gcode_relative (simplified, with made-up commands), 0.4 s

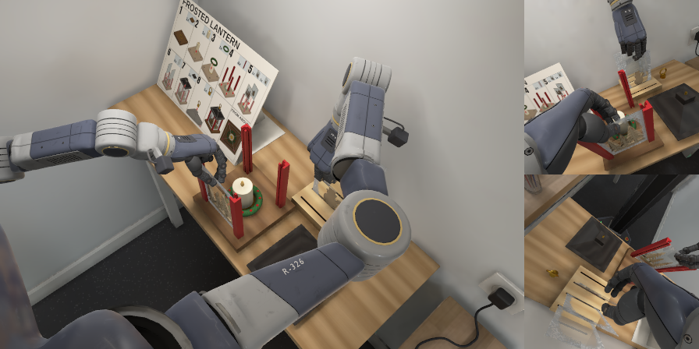R 607 -116 205, 40 -7 -91, -90 17 -40, 18, tips 15 30 124, 24 63 125, 6 63 125, -10 40 66, -22 39 59. L 411 70 199, 5 -32 -95, -98 14 -10, 1, tips 16 -40 125, 24 -56 125, 7 -55 125, -10 -43 56, -22 -42 51. Base. Camera 138 -306 900, 42 36 -83, 67 -74 1

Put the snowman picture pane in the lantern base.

T1 G91 G1 X0.3 Y0.0 Z-17.4 A0.0 B0.0 C0.0 S18.2
T2 G91 G1 X0.6 Y-0.2 Z17.9 A0.0 B0.0 C0.0 S15.8
T2 M100 (thumb) -1.2 8.2 -0.3
T2 M100 (index) 0.0 -5.0 -0.5
T2 M100 (middle) -0.1 -7.1 -0.1
T2 M100 (ring) 0.3 0.5 2.5
T2 M100 (little) -0.4 1.0 3.0
